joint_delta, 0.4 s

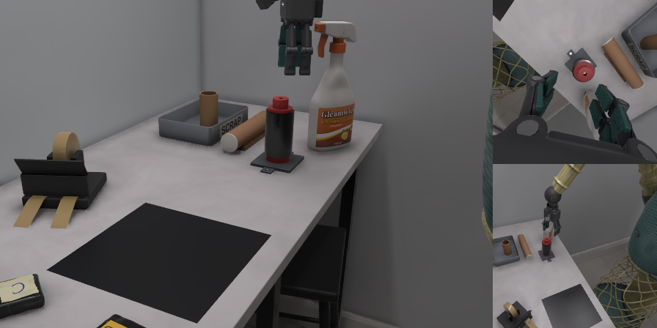R joints 144 -7 11 111 -2 -32 135, 681 -81 229, 0 0 -100, 86 -52 0, 68. Torso joints 706. Base. Camera -91 628 440, 73 -56 -39, -60 -80 2

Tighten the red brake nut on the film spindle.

R539507505540501494499544 B500500500
